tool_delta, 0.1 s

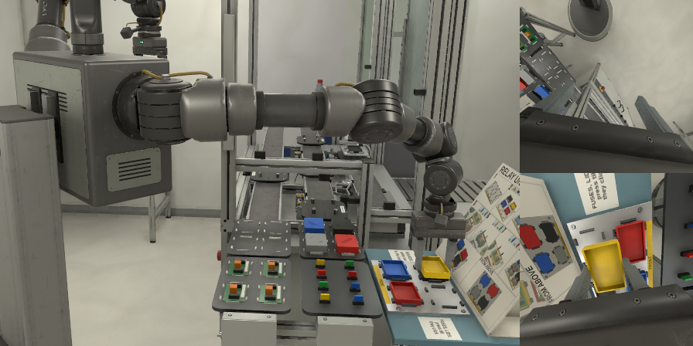R 404 520 1147, 0 100 0, -100 0 5, 55. L -310 160 1584, 0 100 0, -68 0 74, 110. Base. Camera 598, 1 26 97, 100 -2 0

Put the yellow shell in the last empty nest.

R512476517501500500490 L500500500 B500500500
